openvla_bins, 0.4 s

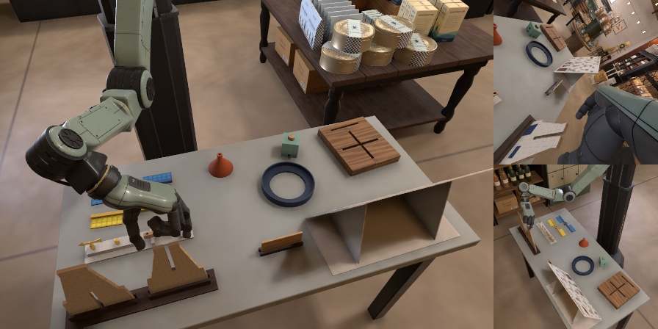R -172 149 691, 10 88 47, 96 -21 19, 50, tips 20 8 149, 20 103 150, 8 53 90, -13 48 80. Camera 876, 0 -68 -74

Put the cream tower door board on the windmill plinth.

127 145 147 127 127 129 112 128 128 128 128 128 128 128 128 128 128 128 128
